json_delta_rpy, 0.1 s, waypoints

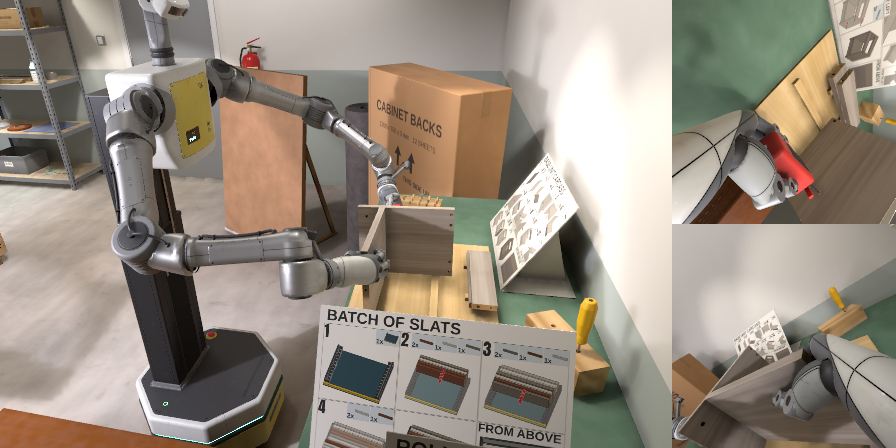R 703 -327 925, 5 95 -31, 100 -4 1, 9, tips 17 38 134, 24 63 135, 6 64 135, -11 65 131. L 721 46 848, 0 -100 7, -36 6 93, 35, tips 14 -25 133, 27 -77 136, 7 -76 135, -11 -64 129. Base. Camera 846 -1299 1509, -20 87 -45, 98 21 -3

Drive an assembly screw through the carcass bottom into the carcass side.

{"right": {"position": {"x": 0.3, "y": 0.0, "z": -1.6}, "rotation": {"roll": -0.5, "pitch": 0.6, "yaw": -0.1}, "grip": 0.00, "thumb": {"thumb_x": 0.0, "thumb_y": 47.9, "thumb_z": -29.0}, "index": {"index_x": -3.0, "index_y": -25.9, "index_z": -13.0}, "middle": {"middle_x": 0.6, "middle_y": -16.5, "middle_z": -7.1}, "ring": {"ring_x": 0.0, "ring_y": -8.2, "ring_z": -3.0}}, "left": {"position": {"x": 0.1, "y": -0.2, "z": 0.9}, "rotation": {"roll": 0.5, "pitch": 10.6, "yaw": -0.7}, "grip": 0.20, "thumb": {"thumb_x": -0.6, "thumb_y": -48.2, "thumb_z": -21.4}, "index": {"index_x": -6.3, "index_y": 37.6, "index_z": -15.2}, "middle": {"middle_x": -0.5, "middle_y": 19.4, "middle_z": -7.6}, "ring": {"ring_x": 0.6, "ring_y": 0.8, "ring_z": 0.0}}, "base": {"forward": 0.1, "left": -0.1, "turn_left": 0.0}}
